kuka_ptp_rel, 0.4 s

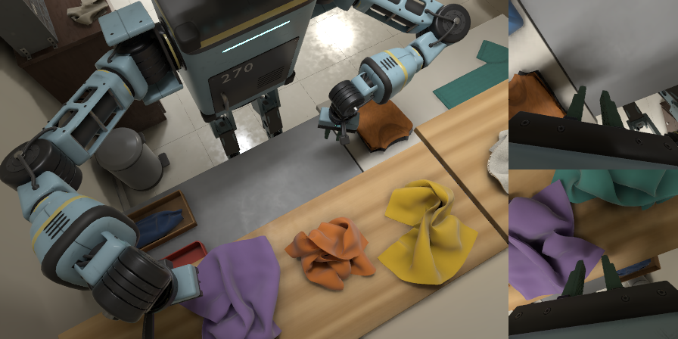R joints 118 52 -88 79 95 -102 40, 527 -385 424, 7 0 -100, -22 -98 -1, 29. L joints 83 47 -100 133 63 -82 49, 283 171 130, 0 0 -100, -65 -76 0, 26. Torso joints 499. Base. Camera 610 -234 1045, -35 13 -93, 47 88 -6

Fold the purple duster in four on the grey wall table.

R: PTP_REL {A1 -1.04, A2 -1.70, A3 -0.64, A4 -3.09, A5 0.64, A6 -1.60, A7 -0.50}
L: PTP_REL {A1 0.00, A2 -0.01, A3 0.00, A4 -0.06, A5 0.03, A6 0.02, A7 -0.05}
